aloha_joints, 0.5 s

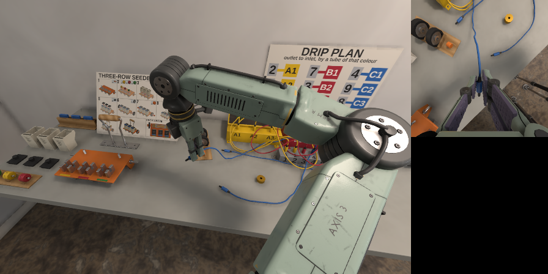R joints 42 110 -72 116 106 -102 -57, 635 109 177, 15 -14 -98, -73 -69 -1, 11. Torso joints 608. Base. Head 9 38. Camera 241 14 550, 78 12 -62, 16 -99 0
[0.736, 1.927, -1.256, 2.021, 1.850, -1.787, -0.989, 0.09, 0.608, 0.000, 0.000, 0.000, 0.159, 0.664]

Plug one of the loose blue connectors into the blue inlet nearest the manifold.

[1.048, 1.959, -1.198, 2.295, 1.419, -1.795, -1.305, 0.00, 0.607, 0.000, 0.000, 0.000, 0.159, 0.665]
